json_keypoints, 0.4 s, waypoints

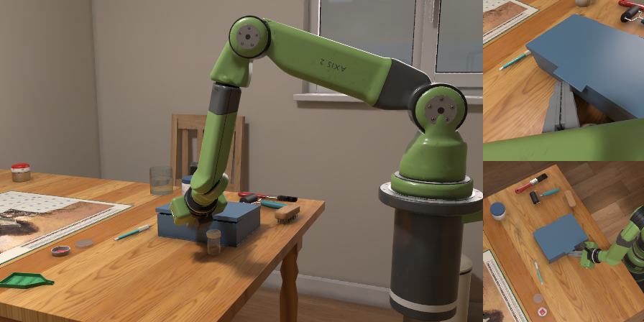R 413 303 797, 80 -7 -60, 4 -99 16, 0. Camera -613 606 1142, 91 -38 -18, -39 -92 0
{"arm": {"points": [317.6, 311.4, 869.3, 413.0, 313.3, 795.8, 413.7, 293.6, 799.1]}}

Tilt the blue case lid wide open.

{"arm": {"points": [327.0, 301.8, 931.2, 422.4, 303.8, 857.8, 423.2, 283.7, 861.1]}}
